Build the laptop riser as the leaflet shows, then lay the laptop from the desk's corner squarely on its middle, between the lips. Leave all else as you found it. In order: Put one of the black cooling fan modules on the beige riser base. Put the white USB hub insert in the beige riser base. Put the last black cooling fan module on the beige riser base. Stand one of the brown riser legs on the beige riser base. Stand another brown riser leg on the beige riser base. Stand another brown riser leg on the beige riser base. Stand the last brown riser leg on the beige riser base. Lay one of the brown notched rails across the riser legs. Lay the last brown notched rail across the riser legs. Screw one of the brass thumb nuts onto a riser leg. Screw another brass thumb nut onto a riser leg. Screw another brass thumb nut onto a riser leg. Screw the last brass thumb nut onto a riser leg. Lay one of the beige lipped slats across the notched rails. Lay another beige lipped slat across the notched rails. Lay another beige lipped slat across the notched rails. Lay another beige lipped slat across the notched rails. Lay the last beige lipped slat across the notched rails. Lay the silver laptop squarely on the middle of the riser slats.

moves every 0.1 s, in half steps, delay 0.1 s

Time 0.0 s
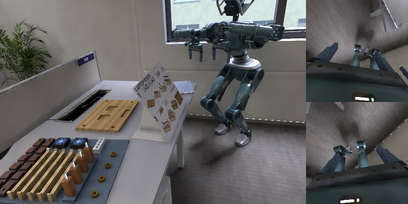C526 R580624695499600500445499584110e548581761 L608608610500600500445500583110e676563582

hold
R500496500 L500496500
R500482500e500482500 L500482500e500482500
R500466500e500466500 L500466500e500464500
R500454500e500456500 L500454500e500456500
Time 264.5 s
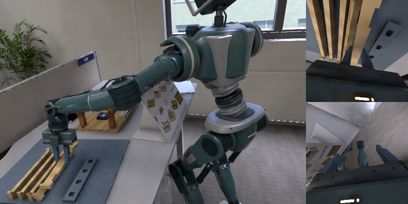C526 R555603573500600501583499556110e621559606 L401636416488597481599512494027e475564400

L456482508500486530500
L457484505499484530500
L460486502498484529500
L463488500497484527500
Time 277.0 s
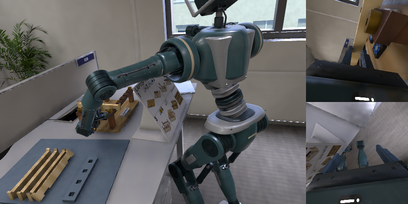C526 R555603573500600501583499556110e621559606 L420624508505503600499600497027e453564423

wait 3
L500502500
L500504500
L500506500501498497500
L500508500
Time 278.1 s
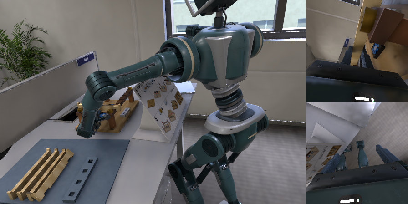C526 R555603573500600501583499556110e621559606 L420626508504501600501600499027e452565425

L500502500
hold
L500502500501500502518
hold
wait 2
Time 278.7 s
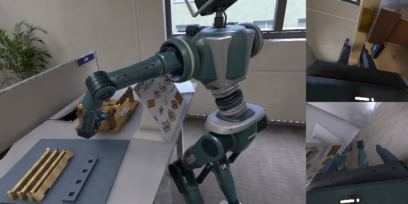C526 R555603573500600501583499556110e621560606 L420627508504501600501600499045e452566425

hold
hold
L499498489
L499498478
L499498473
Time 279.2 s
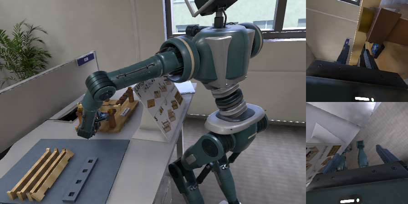C526 R555603573500600501583499556110e621559606 L420626506504501600500600499045e452565424

L501494472
L501474465489502501500
L501452461480502504500
L488448470474494507500
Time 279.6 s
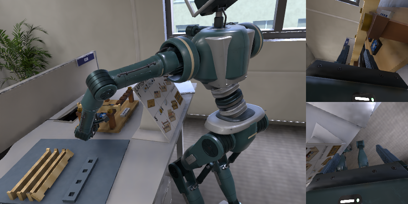C526 R555603573500600501583499556110e621560606 L420624501505504600500600496045e455562420

L469456490475486505500
L446458510486476503500
L429458521497468502500
L427458520504466500500
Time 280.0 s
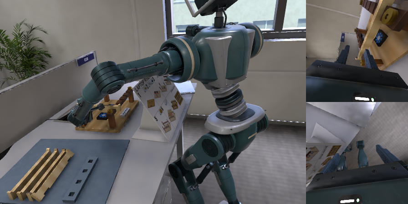C526 R555603573500600501583499556110e621560606 L411612499491520597497598480045e463554411

L427462513509466500500
L431468504510464501500
L435472495511464503500
L438478484513466502500
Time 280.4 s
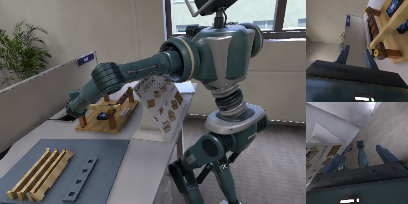C526 R555603573500600501583499556110e621559606 L395604501465514593502599485045e463555410

L439482477512466500460e503520494
L442486470510464501460e507520492
L447488466508464502460
L451494461506464503466
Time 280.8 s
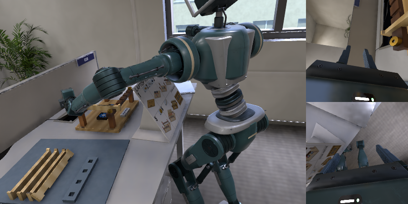C526 R555603573500600501583499556110e621560606 L384601497445507583503600493035e463558410

L451496457506462503500
L453498453506462503500
L457502451504464503500
L460504444501464502500
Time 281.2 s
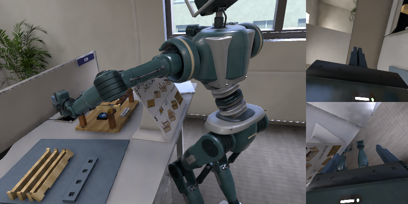C526 R555603573500600501583499556110e621560606 L372600486422502563502600499000e463561410

L464504440501462502500
L469502437501462502500
L472500438499462503500
L476500433499462503500
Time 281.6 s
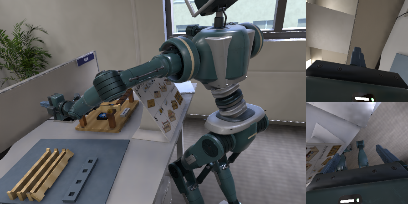C526 R555603573500600501583499556110e621560606 L366601475410500543501600500000e463561410

L480500431501464502500e503504501
L485500428500464500500e503504498
L489502426500464500500e502502499
L494506423499464498500e502500499
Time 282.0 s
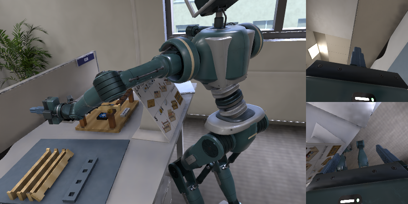C526 R555603573500600501583499556110e621560606 L361601460401499516499600500000e463561410

L498508423498464497500e501500497
L503512423500464496500e502500499
L506516424501464493500
L508522424502466487500
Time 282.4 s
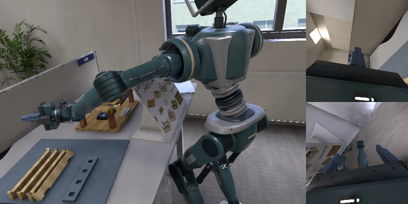C526 R555603573500600501583499556110e621560606 L360603441401502486502600499000e463561410

L514530426503468485500
L518536433505470481500
L519544444505474476500
L520546454508480473500
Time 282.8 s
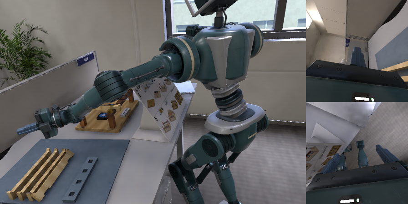C526 R555603573500600501583499556110e621559606 L363609427407513465513599502000e464561409

L522544461510484469500
L524540469511488466500
L525538475511492466500
L525534484511496466500e516500487
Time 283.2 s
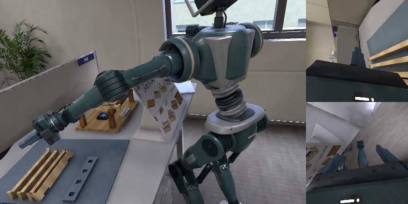C526 R555603573500600501583499556110e621559606 L367618418418535455534593511000e466560407

L527532487510498465500e517498489
L530530492510500465500e513496490
L532528496508502466500e511494491
L534524499508506466500
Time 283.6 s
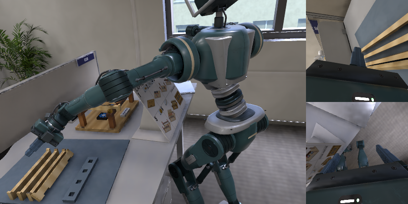C526 R555603573500600501583499556110e621559606 L374626415433561458559578519000e469559404

L536518503507508464500
L537512505506510465500
L537506505505514468500
L538504506505516468500
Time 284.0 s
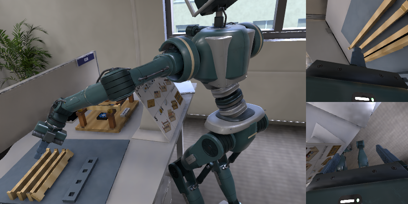C526 R555603573500600501583499556110e621559606 L381629415447577464576562518000e471557403

L536504507505516468500
L534506508508518468500
L534508508509518470500
L532512508511520471500
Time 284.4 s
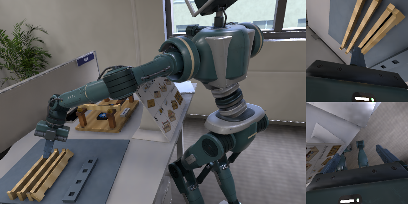C526 R555603573500600501583499556110e621559606 L389630417463589473591541510000e473556401

L525516504512520473500
L514518501515520473500e491516505
L507516496515518473500
L500514491516518475500
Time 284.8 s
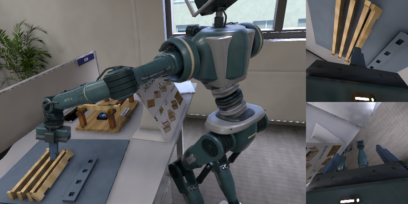C526 R555603573500600501583499556110e621560606 L395634417482598488598518497000e472558402

L496512489514518476500
L494510490513514482500
L494508490510510485500
L498504492505506493500
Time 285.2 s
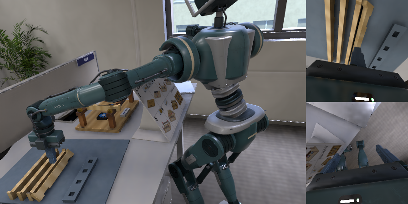C526 R555603573500600501583499556110e621560606 L394636415496600498599503488000e467560406

hold
hold
hold
hold
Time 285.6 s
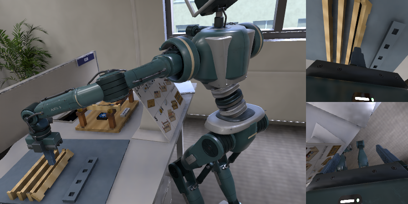C526 R555603573500600501583499556110e621560606 L394637414500600500599500485000e466560408

L498512497
L497524495
L498528497
L499524498
